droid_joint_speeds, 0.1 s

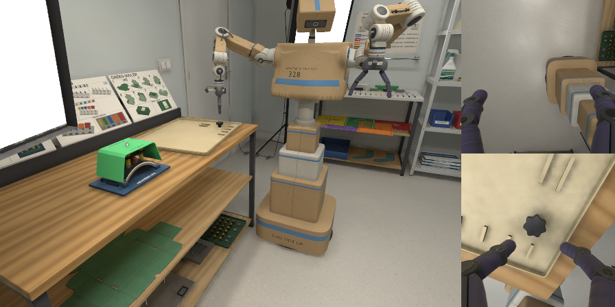R joints -17 119 -7 125 -53 8 -78, 251 -478 112, 0 0 -100, -88 -47 0, 56, tips 0 -37 146, 0 36 146. L joints 144 35 -134 100 -75 39 -126, 389 332 284, 0 0 -100, 0 -100 0, 126, tips 0 75 146, 0 -74 147. Torso joints 498. Base. Camera 1673 316 485, -82 -42 -38, -45 89 -2

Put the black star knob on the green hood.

[-0.80, -0.12, 0.35, -0.22, 0.25, -0.31, -0.06, 0.56, 0.000, 0.000, 0.000, 0.000, 0.000, 0.000, 0.00, 0.00, 0.00, 0.00, 0.00, 0.00, 0.00, 0.00, 0.000, 0.000, 0.000, 0.000, 0.000, 0.000, 0.000, 0.000, 0.000, 0.00]
